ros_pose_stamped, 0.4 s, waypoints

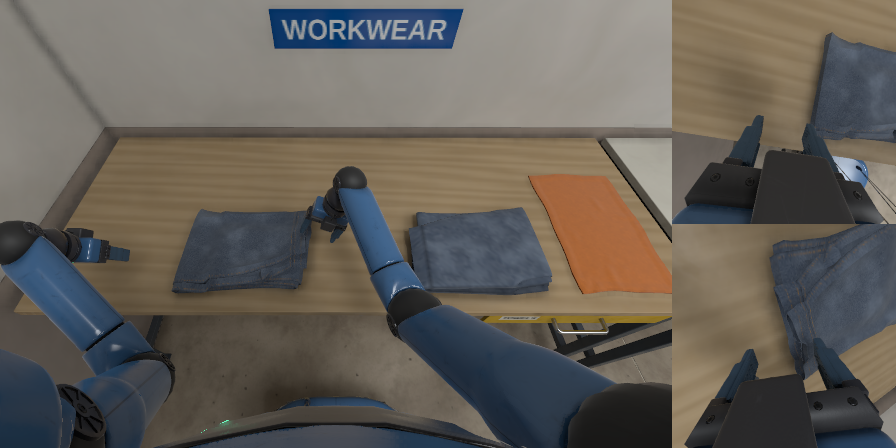R 587 50 891, 1 36 -93, 12 92 36, 80. L 466 540 973, 41 0 -91, 0 -100 0, 57. Base. Head 0 55. Camera 103 0 1620, 57 0 -82, 0 -100 0
right_pose: {position: {x: 0.5867, y: 0.0497, z: 0.8908}, orientation: {x: -0.062, y: -0.981, z: -0.186, w: 0.005}}
right_gripper: {position: 0.0802}
left_pose: {position: {x: 0.4661, y: 0.5402, z: 0.9729}, orientation: {x: -0.978, y: -0.001, z: -0.208, w: 0.001}}
left_gripper: {position: 0.0568}
base: {forward: 0.0000, left: 0.0000, turn_left: 0.000}
head: {pan: 0.000, tilt: 0.958}

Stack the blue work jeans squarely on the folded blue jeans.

right_pose: {position: {x: 0.5863, y: 0.0720, z: 0.8859}, orientation: {x: -0.001, y: -0.981, z: -0.192, w: 0.001}}
left_pose: {position: {x: 0.4625, y: 0.5512, z: 0.9701}, orientation: {x: -0.978, y: -0.002, z: -0.208, w: 0.001}}
head: {pan: 0.002, tilt: 0.959}
